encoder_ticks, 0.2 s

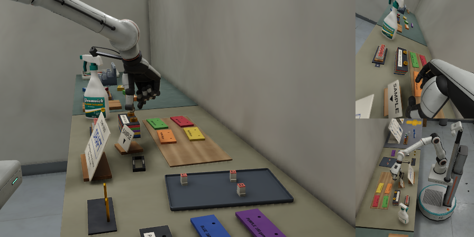R joints -29 16 101 22 48 -75, 528 378 136, -3 -4 -100, 33 94 -5, 31, tips 23 30 158, 23 102 159, 9 62 106, -14 57 94, -30 55 85. Torso joints 496. Base. Camera 618 -1015 464, 4 97 -25, 100 -4 -3
1713,2231,3199,2299,2599,1189,31,23,30,158,23,102,159,9,62,106,-14,57,94,-30,55,85,496,0,0,2048

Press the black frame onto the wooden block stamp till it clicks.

1746,2160,3291,2270,2504,1354,31,23,30,158,23,103,159,8,62,105,-14,58,94,-30,55,85,495,0,0,2048
